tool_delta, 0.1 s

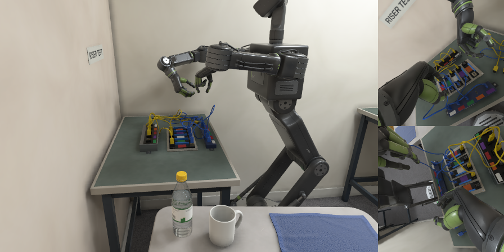R 19 320 1441, 89 40 21, -15 71 -69, 28, tips 15 25 124, 23 68 125, 6 69 126, -10 40 66, -21 39 60. L 69 287 1281, -1 100 2, 100 1 3, 16, tips 15 -25 124, 15 -69 126, 6 -44 74, -10 -40 66, -22 -39 60. Base. Camera 553, 0 35 94, 100 1 0

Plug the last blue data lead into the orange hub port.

R500500500500500500501t500500500i500500500m500501500r500500500l500500500 L500500500500500500501t499500500i500500499m500500500r500500499l500499500 B458535449
